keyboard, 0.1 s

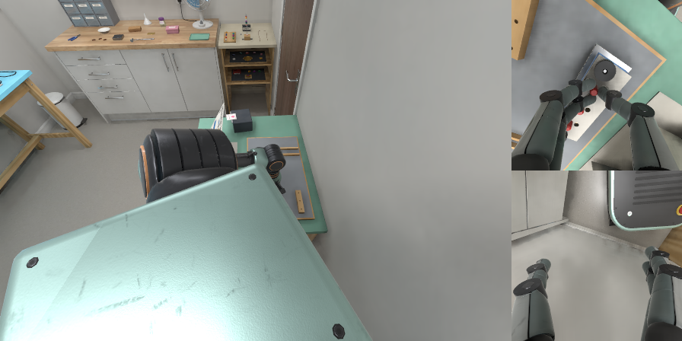R 234 1055 -258, 4 100 -2, -41 4 91, 126, tips 0 -75 146, 12 74 147, -12 74 147. L 55 745 422, -1 100 0, -86 -1 -51, 1, tips 0 9 145, 12 -10 147, -12 -8 146. Base. Head 65 54. Camera 1682, 0 81 59, 100 0 0

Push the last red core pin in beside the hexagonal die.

L> x1 thumb 0 3 1 index 0 -2 1
